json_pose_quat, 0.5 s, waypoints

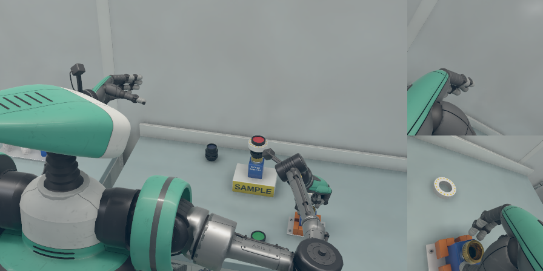R 455 -494 81, 0 -1 -100, 76 -65 0, 41, tips 15 19 124, 24 75 125, 6 76 125, -10 41 59, -22 41 54. L 483 -14 374, 37 -90 -20, -92 -38 -1, 96, tips 15 12 123, 21 -106 124, 4 -106 125, -13 -107 122, -28 -104 102. Base. Camera -754 -450 1126, 81 17 -57, 21 -98 1
{"right": {"position": [0.455, -0.494, 0.081], "rotation": [0.003, 0.907, 0.421, -0.002], "gripper": 0.041, "thumb": [0.015, 0.019, 0.124], "index": [0.024, 0.075, 0.125], "middle": [0.006, 0.076, 0.125], "ring": [-0.010, 0.041, 0.059], "little": [-0.022, 0.041, 0.054]}, "left": {"position": [0.483, -0.014, 0.374], "rotation": [0.349, 0.643, -0.433, 0.526], "gripper": 0.096, "thumb": [0.015, 0.012, 0.123], "index": [0.021, -0.106, 0.124], "middle": [0.004, -0.106, 0.125], "ring": [-0.013, -0.107, 0.122], "little": [-0.028, -0.104, 0.102]}, "base": [0.000, 0.000, 0.000]}

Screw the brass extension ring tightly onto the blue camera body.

{"right": {"position": [0.453, -0.496, 0.080], "rotation": [-0.001, 0.613, 0.790, -0.006], "gripper": 0.042, "thumb": [0.015, 0.018, 0.124], "ring": [-0.010, 0.040, 0.065], "little": [-0.021, 0.039, 0.058]}, "left": {"position": [0.483, -0.013, 0.374], "rotation": [0.349, 0.644, -0.432, 0.526]}}
